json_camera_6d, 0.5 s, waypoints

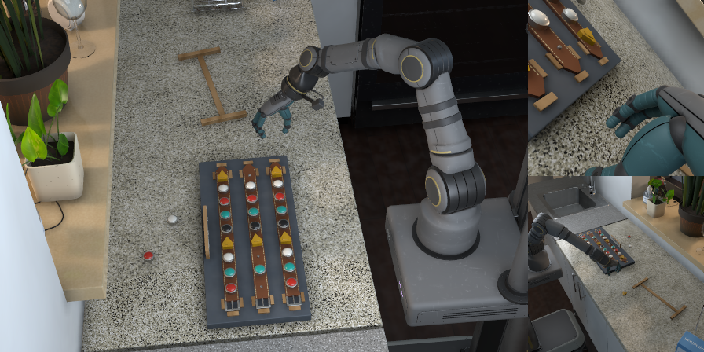R 24 -110 2086, 3 70 72, -99 13 -8, 42, tips 12 12 104, 20 67 105, 6 67 105. Base. Camera 1481, -3 -69 -72
{"arm": {"position": [0.024, -0.110, 2.086], "rotation": [0.147, 0.705, -0.694, -0.989, 0.127, -0.081], "gripper": 0.042, "thumb": [0.012, 0.012, 0.104], "index": [0.020, 0.067, 0.105], "middle": [0.006, 0.067, 0.105]}, "base": [0.000, 0.000, 0.000]}

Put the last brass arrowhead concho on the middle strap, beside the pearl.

{"arm": {"position": [0.016, -0.195, 2.195], "rotation": [-0.254, 0.701, -0.666, -0.967, -0.162, 0.198], "gripper": 0.043, "thumb": [0.012, 0.012, 0.104], "index": [0.020, 0.067, 0.105], "middle": [0.006, 0.067, 0.105]}, "base": [0.000, 0.000, 0.000]}
